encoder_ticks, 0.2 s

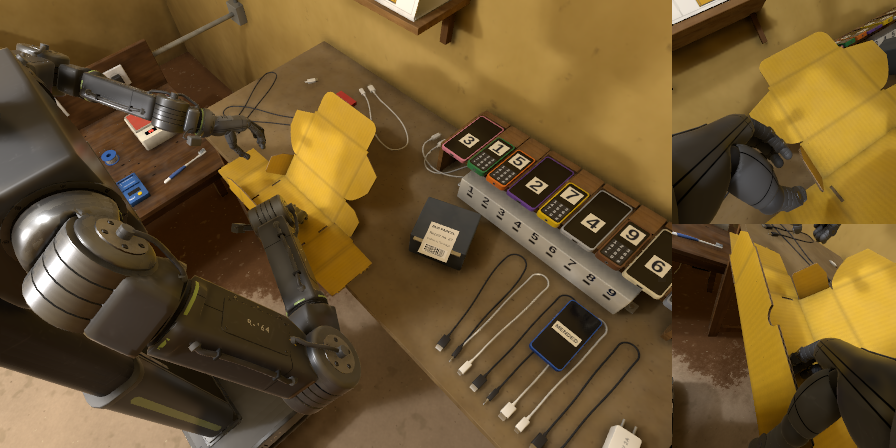R joints 27 38 -73 118 24 -64 33, 336 -45 871, -13 -7 -99, 71 69 -14, 81, tips 13 -7 103, 17 89 104, 4 87 104, -11 90 102, -23 88 86. L joints 16 65 -57 130 3 -43 81, 402 160 955, 16 -33 -93, -97 10 -20, 31, tips 13 -18 105, 18 -61 105, 3 -61 105, -10 -61 102, -23 -63 92. Torso joints 851. Base. Camera 167 -533 1668, 29 46 -84, 77 -64 -9
2358,2484,1220,3395,2319,1325,2420,81,13,-7,103,17,89,104,4,87,104,-11,90,102,-23,88,86,2228,2782,1397,3528,2077,1562,2975,31,13,-18,105,18,-61,105,3,-61,105,-10,-61,102,-23,-63,92,851,0,0,2048

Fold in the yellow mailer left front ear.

2367,2468,1211,3356,2356,1316,2403,81,13,-6,103,17,89,104,6,100,105,-11,89,102,-23,88,86,1956,2848,1498,3576,1672,1655,3229,31,13,-17,105,18,-61,105,3,-61,106,-10,-61,102,-23,-63,92,850,0,0,2048
